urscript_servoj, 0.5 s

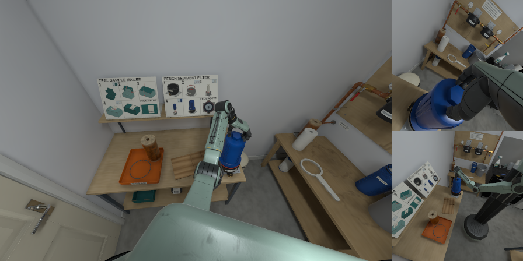R joints 91 47 69 -36 -102 62, -50 -695 388, 0 0 -100, -97 -24 0, 67, tips 20 13 149, 27 99 150, 5 99 150, -16 99 146. Torso joints 799. Base. Head -75 46. Camera 52 -78 1020, 19 -67 -72, -96 -27 0
servoj([1.5960, 0.8201, 1.2005, -0.6325, -1.7765, 1.0879])
rq_move(108)
set_thumb([0.020, 0.013, 0.149])
set_index([0.027, 0.099, 0.150])
set_middle([0.005, 0.099, 0.150])
set_ring([-0.016, 0.099, 0.146])
set_torso([0.799])
set_base([0.000, 0.000, 0.0000])
set_head([-1.3008, 0.8010])

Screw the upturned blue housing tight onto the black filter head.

servoj([1.7088, 0.6710, 1.4900, -0.2539, -1.5648, 0.3589])
rq_move(107)
set_thumb([0.019, 0.014, 0.149])
set_index([0.028, 0.099, 0.150])
set_ring([-0.016, 0.100, 0.146])
set_head([-1.2982, 0.8017])
